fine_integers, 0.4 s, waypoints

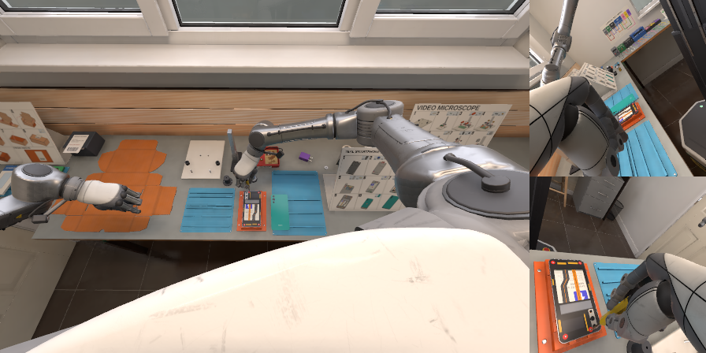R 502 -72 120, 0 2 -100, -48 88 1, 4, tips 17 41 133, 25 61 134, 7 62 134, -11 36 73. L 452 302 240, -9 -28 -95, 30 91 -30, 0, tips 23 -48 87, 19 -50 134, 6 -47 80, -11 -44 71. Base. Head -18 60. Camera 120 -19 834, 47 -16 -87, -31 -95 0
50192,-7188,12005,-7681,30401,256,422,1711,4123,13301,2527,6096,13443,700,6234,13438,-1054,3576,7277,45218,30181,23992,-4825,-30220,4632,0,2253,-4779,8653,1877,-5041,13408,622,-4665,7991,-1066,-4352,7107,0,0,0,-3152,10462

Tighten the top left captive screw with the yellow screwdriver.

50079,-7060,12233,-20156,24367,302,0,2081,6055,12529,2395,5244,13149,639,5263,12992,-1058,3668,7187,45176,30172,24017,-4900,-30188,4701,0,2300,-4784,8657,1762,-5127,13435,625,-4661,8015,-1064,-4353,7099,-28,10,4,-3127,10462
